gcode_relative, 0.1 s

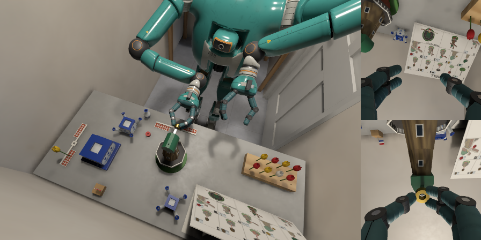R 570 -71 213, 100 -5 -1, 5 100 -1, 13, tips 0 -15 145, 12 16 146, -12 14 146. L 513 124 289, 86 7 -51, -15 98 -12, 63, tips 0 41 145, 12 -40 147, -12 -40 147. Base. Camera 856 23 832, -44 -13 -89, -34 94 3

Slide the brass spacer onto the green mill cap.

T1 G91 G1 X4.8 Y0.0 Z0.1 A0.0 B0.0 C0.0 S0.0
T2 G91 G1 X0.0 Y0.0 Z0.0 A0.0 B0.0 C0.0 S64.2
